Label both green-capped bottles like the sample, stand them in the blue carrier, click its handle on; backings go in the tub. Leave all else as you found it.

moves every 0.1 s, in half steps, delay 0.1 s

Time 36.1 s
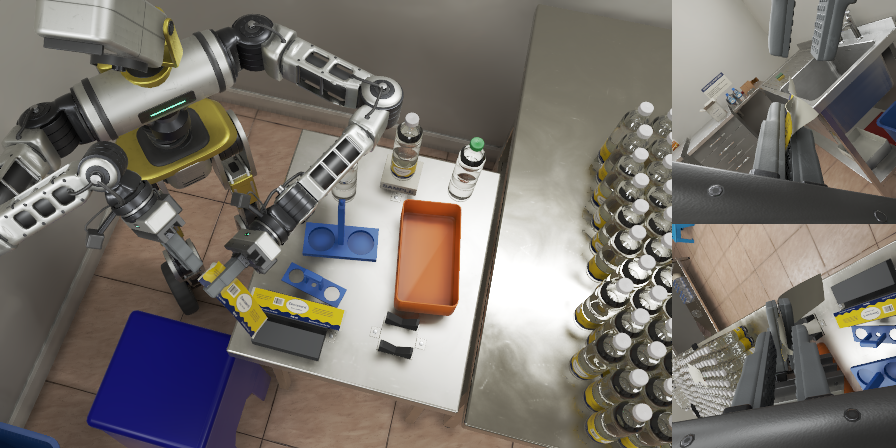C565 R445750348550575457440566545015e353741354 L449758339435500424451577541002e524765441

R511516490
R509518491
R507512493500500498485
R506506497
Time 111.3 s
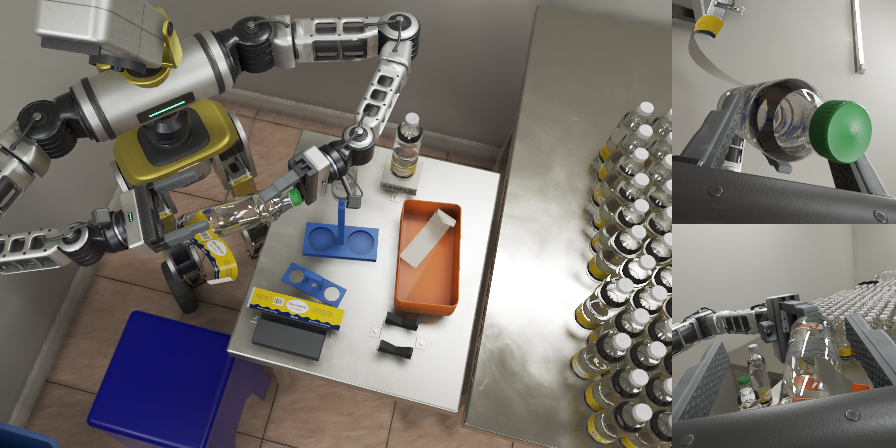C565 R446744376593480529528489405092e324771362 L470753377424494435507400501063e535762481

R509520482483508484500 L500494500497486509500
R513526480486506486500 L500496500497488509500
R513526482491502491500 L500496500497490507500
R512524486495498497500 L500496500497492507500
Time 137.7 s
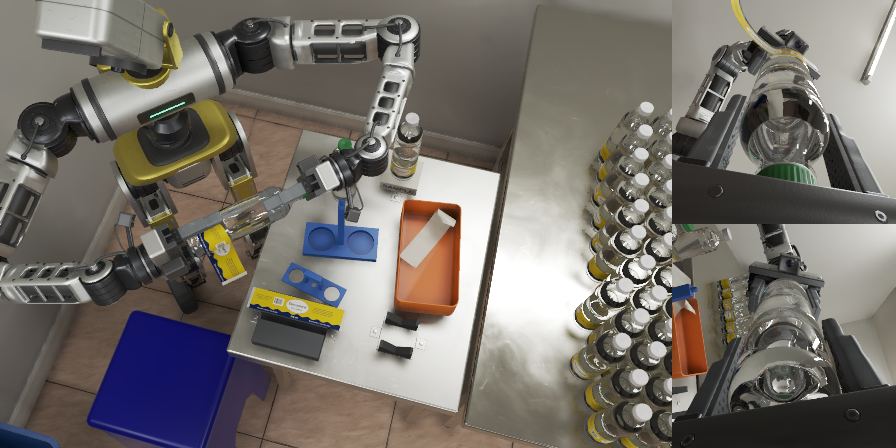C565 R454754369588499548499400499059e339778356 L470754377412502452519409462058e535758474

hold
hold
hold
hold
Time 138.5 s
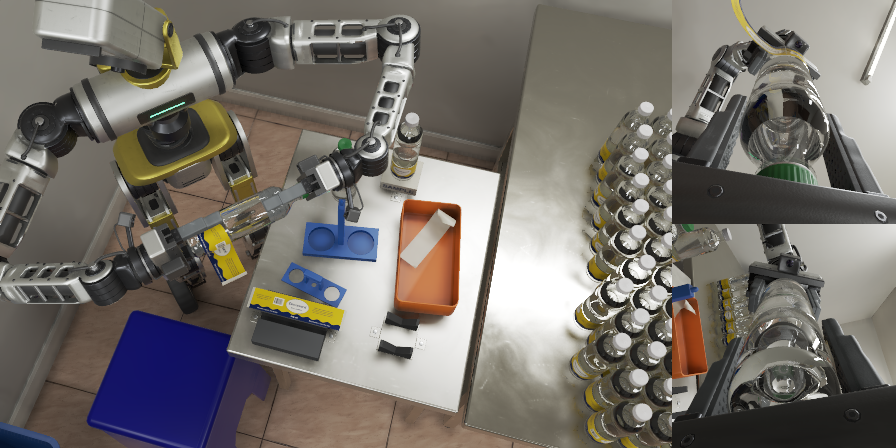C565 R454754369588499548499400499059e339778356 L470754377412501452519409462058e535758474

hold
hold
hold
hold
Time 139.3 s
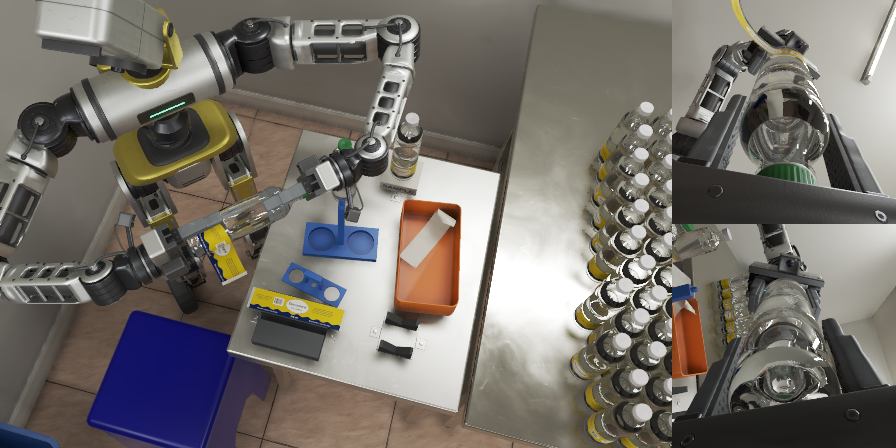C565 R454754369588499548499400499059e339778356 L470754377412501452519409462058e535758474

hold
hold
hold
hold
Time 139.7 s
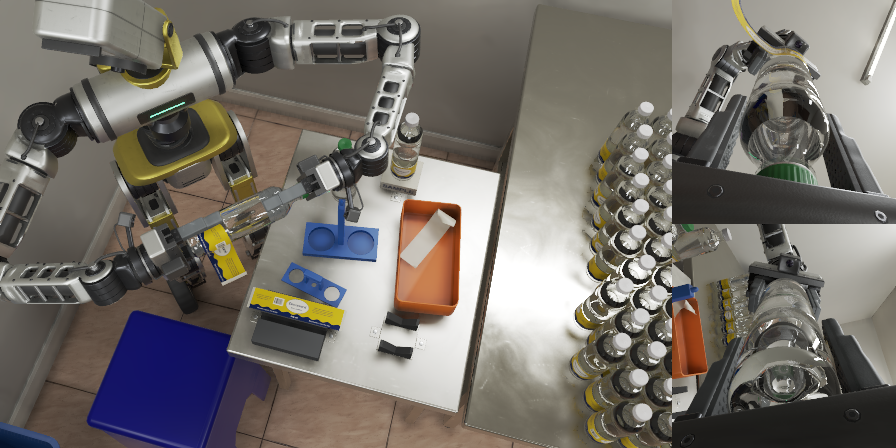C565 R454754369588499548499400499059e339778356 L470754377412501452519409462058e535758474

hold
hold
hold
hold
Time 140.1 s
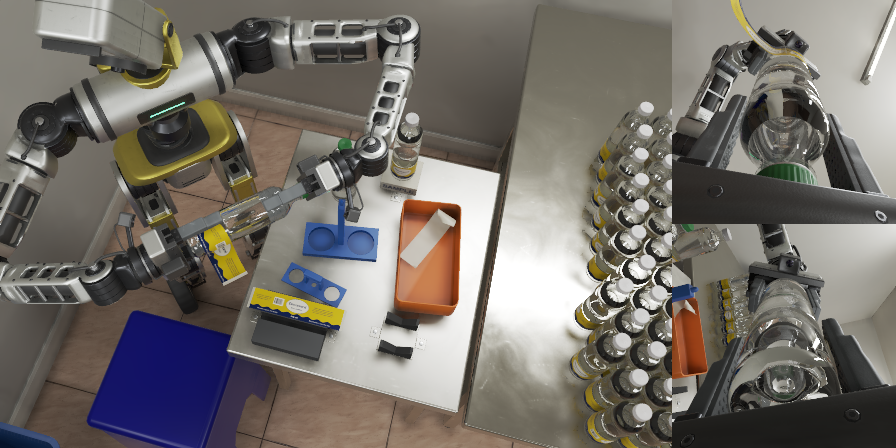C565 R454754369588499548499400499059e339778356 L470754377412501452519409462058e535758474

hold
R500500498498502500510
R500500498498502500507
hold
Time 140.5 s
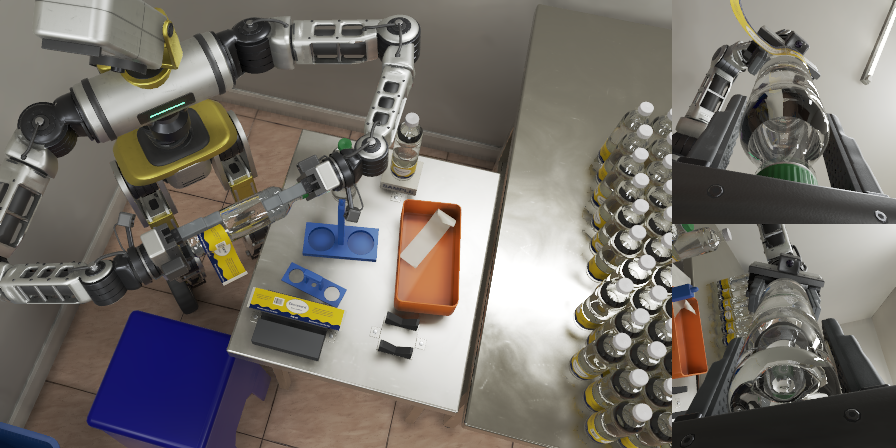C565 R454754369588499548499400499066e339778356 L470754378412502453519409462058e535758474

R500500502
R500500502504500501500
R500500502531500516500
R500500502559500531500 L500496500496500503500
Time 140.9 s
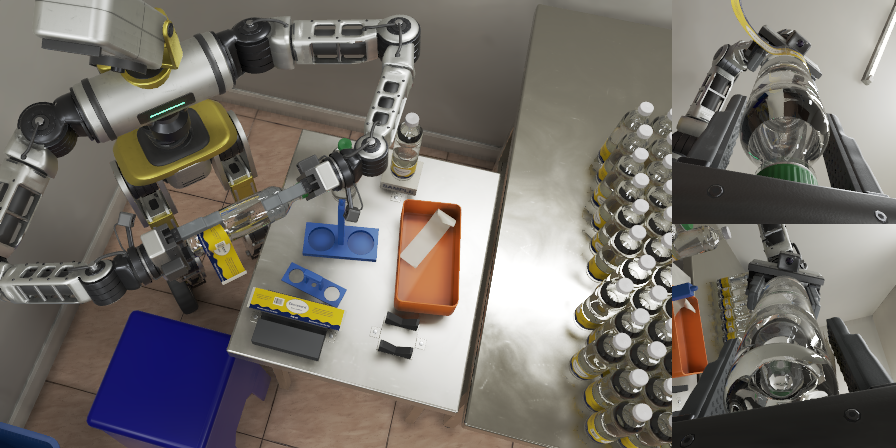C565 R454754369588499547501400495066e339778356 L470754378412502453519409462058e535758474

R500498500571500538500e490472500 L500496500490500500500
R500500500572500538500 L500498500483500495500
R498500500581500542500 L500498502481500493500
R498500500588498547500e494466499 L500498502481500493500
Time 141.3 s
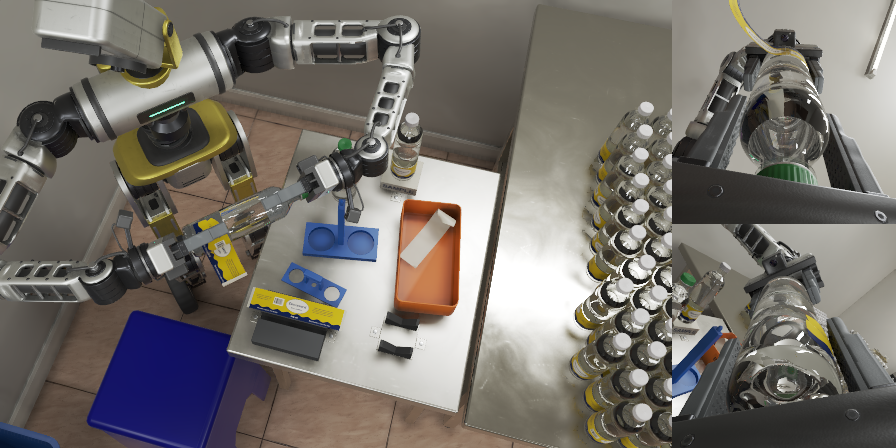C565 R454754369588499547531426440066e336772356 L470754377412501453515406471058e535758474

R500498500592498549500 L498496502481500493500e500502502
R500498500592500549500 L500496500481502493500
R498500502592500549500 L500494500479502493500
R500502502592498549500 L500500500481500493500
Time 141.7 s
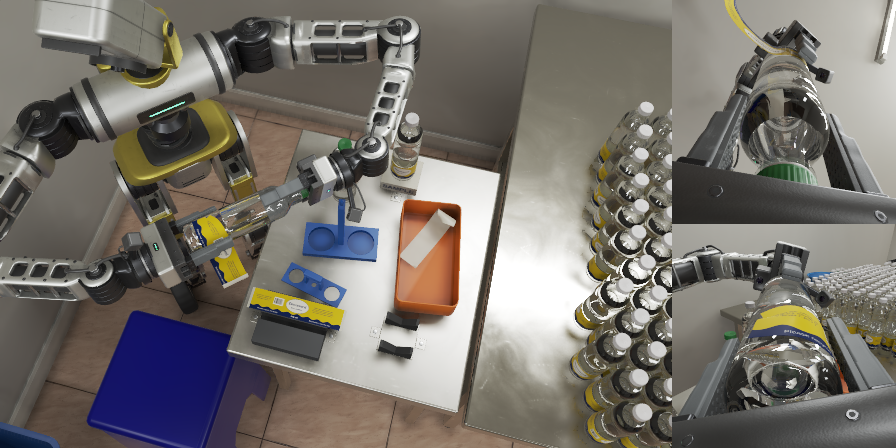C565 R454754369588499547547495412066e335764356 L470754378412501453507402484058e535759473

R500500500592498547500 L498498500481500493500
R500498500592498549500 L498496502481500493500
R500498500592500549500e497464505 L498496502481500493500
R500500502590500549500 L500496500481500493500
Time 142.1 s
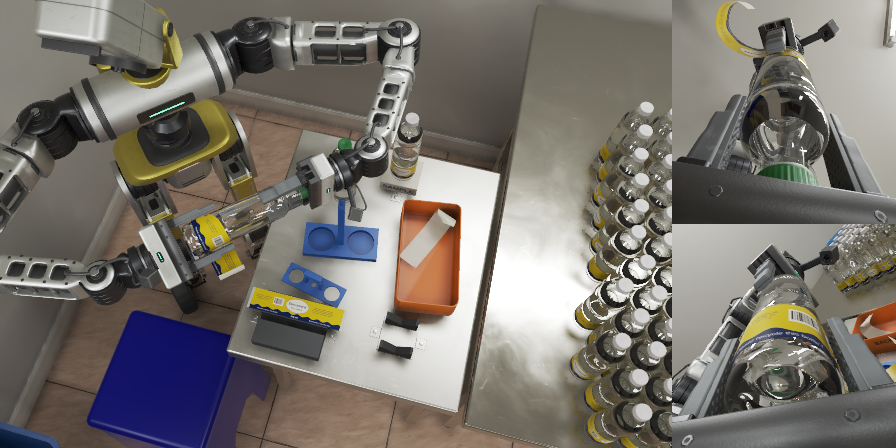C565 R454754369588499547536567435066e335758356 L470754378412501453500400497058e535760474

R500500502590498549500 L500498500481500493500e500500498
R500500500592498549500 L500496500479500493500
R500500500592498549500 L500498502479500493500
R498500502586498546500 L500498502483500493500
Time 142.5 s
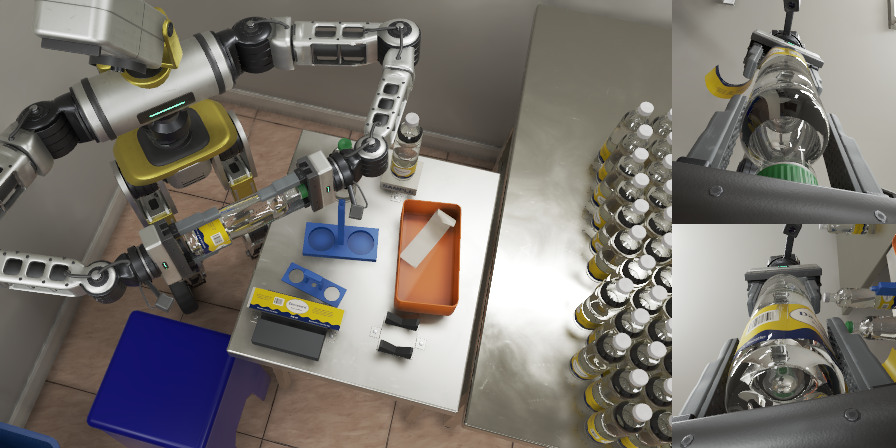C565 R454754369588499547504600495066e335752357 L470754378412501453493401512058e535760474

R500498500553500528500 L500496500489500496500
R500500500520500511500
L500498500498500502500
hold
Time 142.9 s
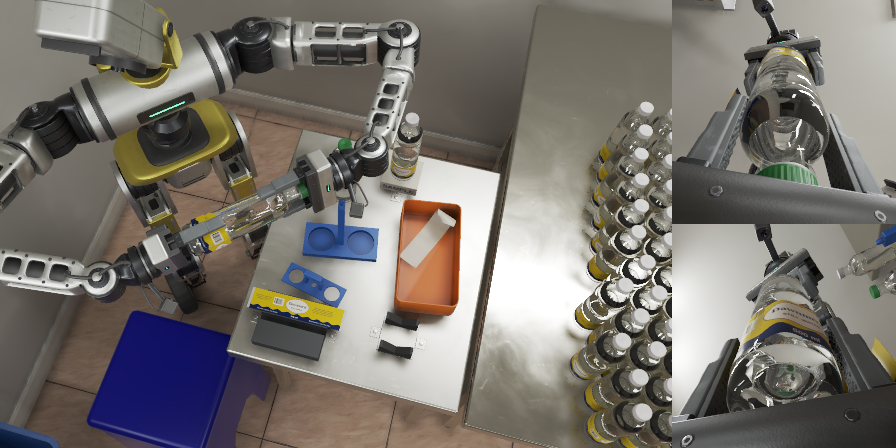C565 R454754369588499547490598520066e335750358 L470754378412501453490402516058e535761473

hold
hold
R498500502500500500488
hold
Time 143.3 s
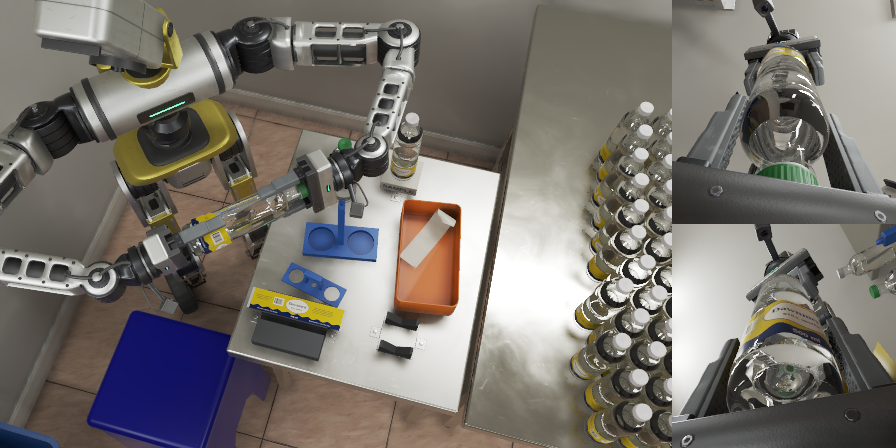C565 R454754369588499547491598520065e335750358 L470754378412501453490402516058e535761473

hold
L500498500498500502500
R500498500509500505507 L500498500496500501500
R500498500542500522500 L498496500490500498500
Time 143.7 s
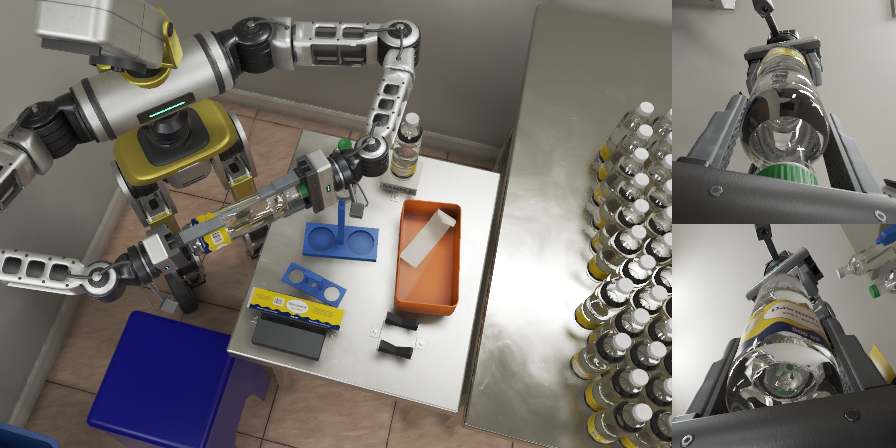C565 R454754369588499547490597520061e335750358 L470754378412501453490402516058e535761473

R500500500562500533500 L498496500485500494500
R500500502542498522500
Re502490502
L500496502496500503500
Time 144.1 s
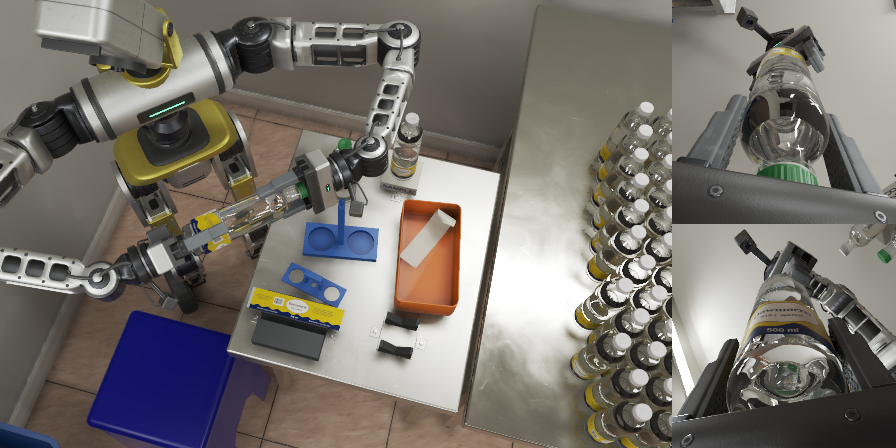C565 R454754369588499547475584549068e336747358 L470754378412502453487403522058e535761473

R500500500500500500487 L500496502
hold
hold
hold
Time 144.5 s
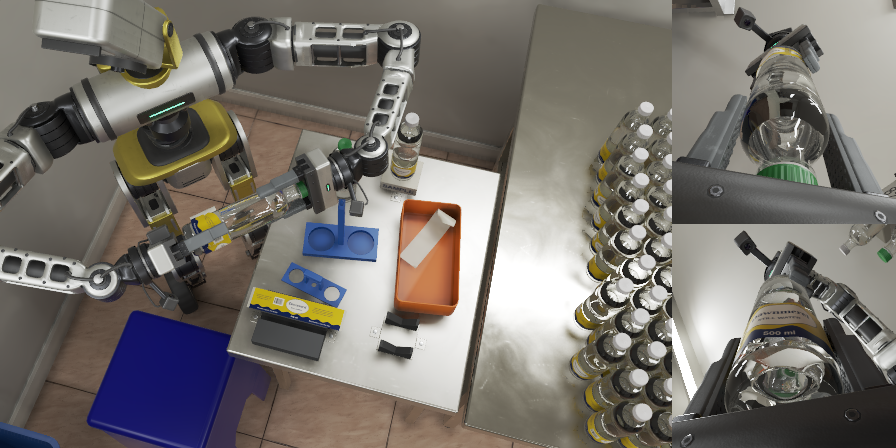C565 R454754369588499547475584549061e336747358 L470754378412501453487403523058e535761473

R498498500511500506507
R498498500542500522500 L500498500491500497500
R500500500562500533500 L500498500485500494500
R500500502542500522500
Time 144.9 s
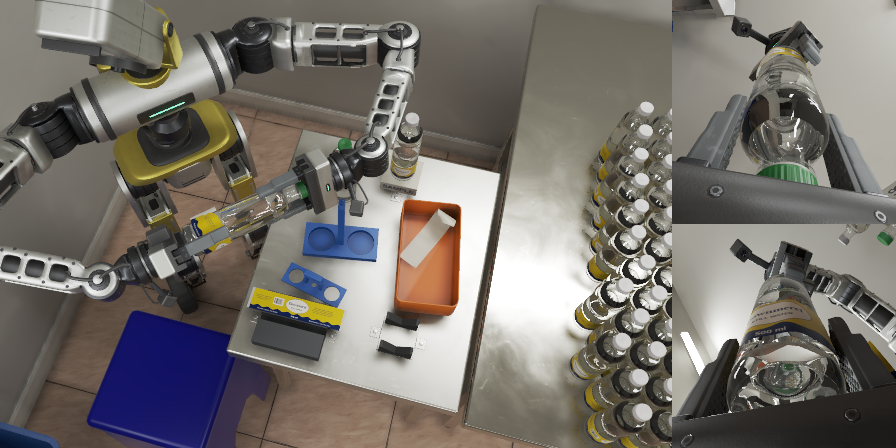C565 R454754369588499547464564568068e336744359 L470754378412501453484405527058e535762473

hold
hold
R500500500500500500486
hold
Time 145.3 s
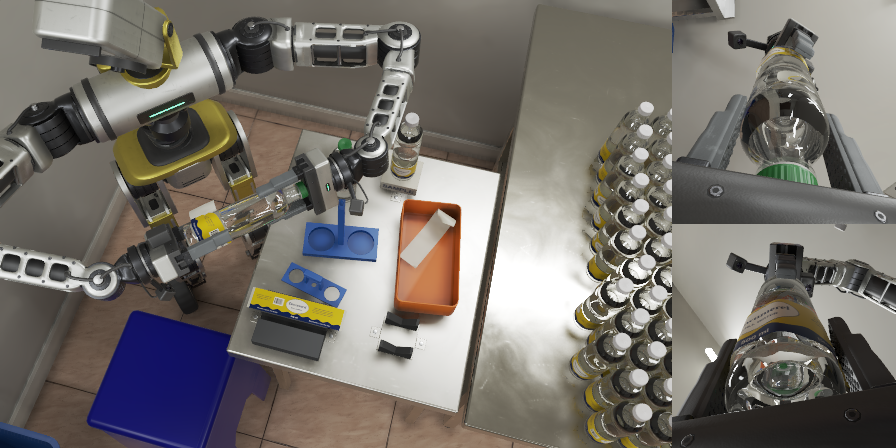C565 R454754369588499547463559572062e336744359 L470754378412501453484405528058e535762473

hold
hold
R500500500511500506507 L498496502496502501500
R500500500542500522500e505478505 L498496502490502498500
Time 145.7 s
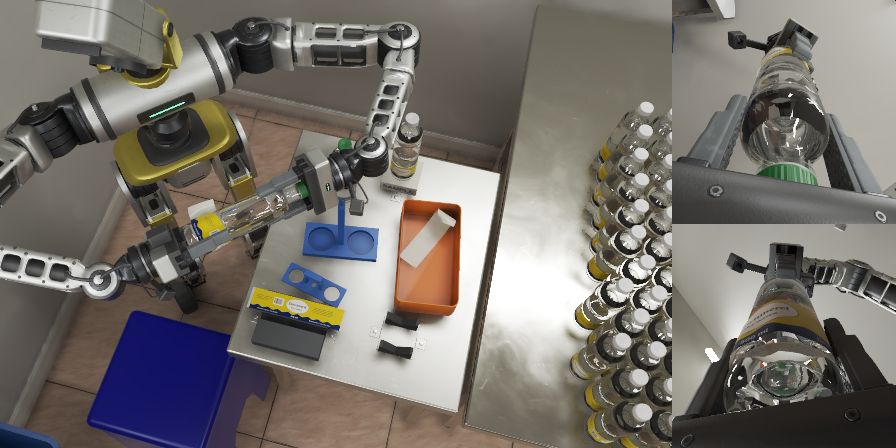C565 R454754369588499547462558572062e336744359 L470754378412501453484405528058e535762473

R500500500562498533500 L500498500483500495500
R500498502542498522500
hold
hold
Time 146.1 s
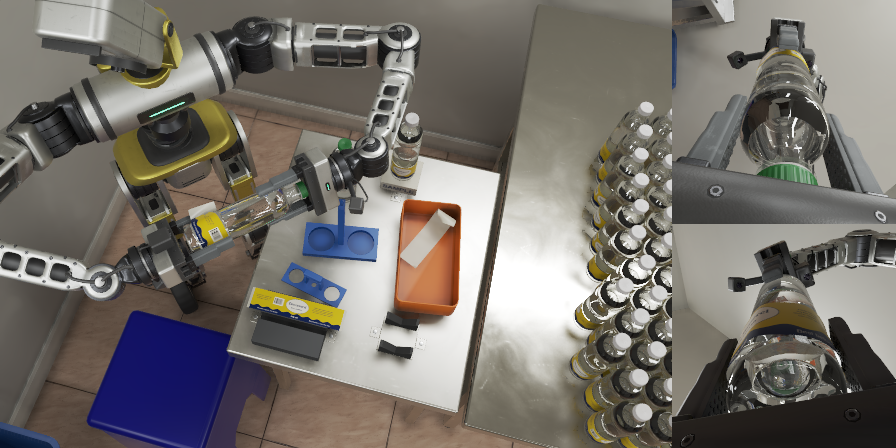C565 R454754369588499547455526585069e337740360 L470754378412501453481408535058e535762473

R498500500500500500486
hold
hold
hold
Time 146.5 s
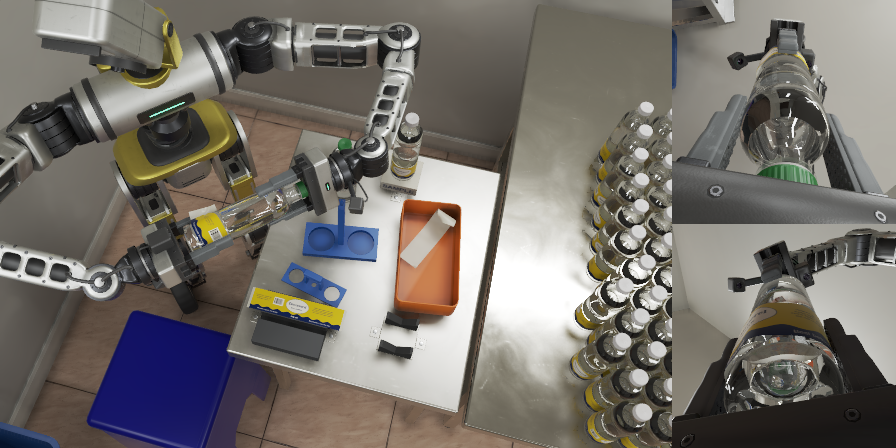C565 R454754369588499547454526585061e337740360 L470754378412501453481408534058e535762473

R500500500509500507507 L500496500496500501500
R500500500542500522500 L500496502490500498500
R500500502562500533500 L500496502485502494500
R500500502542500522500
